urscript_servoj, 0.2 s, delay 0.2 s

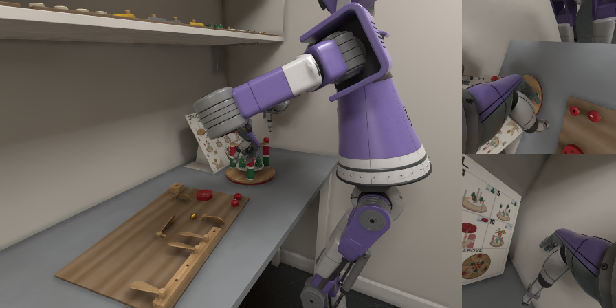R joints -63 132 30 108 25 -79 140, 490 -400 172, 27 -32 -91, 59 -69 42, 96, tips 15 -12 123, 21 106 124, 4 106 125, -13 107 122. L joints 72 53 -84 125 65 -61 -48, 353 106 146, 42 16 -89, 34 88 32, 24, tips 15 -20 124, 15 -74 125, 6 -44 75, -10 -40 66. Torso joints 520. Base. Camera -135 899 501, 53 -78 -33, -84 -54 -4
servoj([-1.1025, 2.3034, 0.5241, 1.8852, 0.4369, -1.3805, 2.4506]) # right
rq_move(0) # right
set_thumb([0.015, -0.012, 0.123]) # right
set_index([0.021, 0.106, 0.124]) # right
set_middle([0.004, 0.106, 0.125]) # right
set_ring([-0.013, 0.107, 0.122]) # right
servoj([1.2624, 0.9238, -1.4644, 2.1874, 1.1335, -1.0631, -0.8392]) # left
rq_move(191) # left
set_thumb([0.015, -0.020, 0.124]) # left
set_index([0.015, -0.074, 0.125]) # left
set_middle([0.006, -0.044, 0.075]) # left
set_ring([-0.010, -0.040, 0.066]) # left
set_torso([0.520])
set_base([0.000, 0.000, 0.0000])

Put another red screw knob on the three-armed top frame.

servoj([-1.1027, 2.3041, 0.5242, 1.8853, 0.4374, -1.3816, 2.4504]) # right
servoj([1.1210, 0.9535, -1.4439, 2.2975, 0.7144, -1.0737, -0.4242]) # left
set_thumb([0.015, -0.019, 0.124]) # left
set_base([0.000, 0.000, 0.0001])
